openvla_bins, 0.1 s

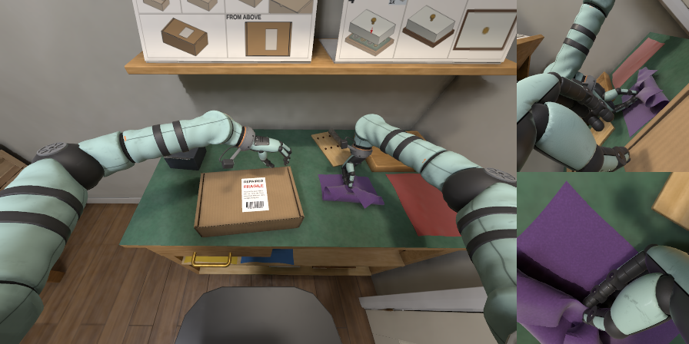R 324 48 620, -6 99 -9, 3 9 100, 0, tips 12 30 104, 19 39 104, 3 39 105. L 60 -26 518, 39 55 74, -92 27 29, 29, tips 12 -19 104, 18 -60 105, 3 -60 105. Base. Head 0 43. Camera 536, 0 -62 -79

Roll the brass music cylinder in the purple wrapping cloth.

128 125 129 133 128 128 16 128 132 128 128 125 128 128 125 128 128 128 128 128 128 128 91 128 128 128 128 128 128 128 128 128 128 128 128 128 128
